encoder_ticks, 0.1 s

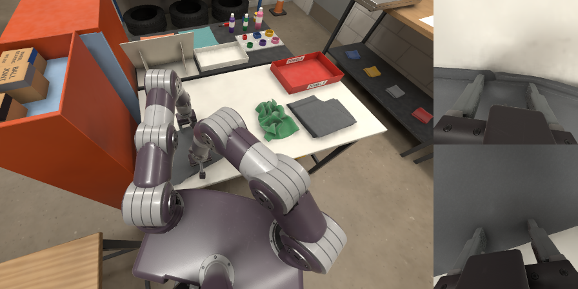R joints -54 54 21 87 -23 9 45, 336 164 18, 15 10 -98, 52 -85 0, 70. L joints 11 76 -13 89 -1 29 21, 525 279 18, 0 0 -100, 52 -85 0, 70. Torso joints 758. Base. Head 12 60. Camera 7 15 817, 49 10 -87, 20 -98 0
1434,2658,2286,3038,1784,2156,2559,70,2171,2909,1898,3057,2042,2373,2286,70,758,0,0,2048,2180,2732

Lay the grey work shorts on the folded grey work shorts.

1435,2664,2284,3034,1787,2159,2556,67,2171,2910,1898,3055,2040,2375,2287,70,757,0,0,2048,2178,2732
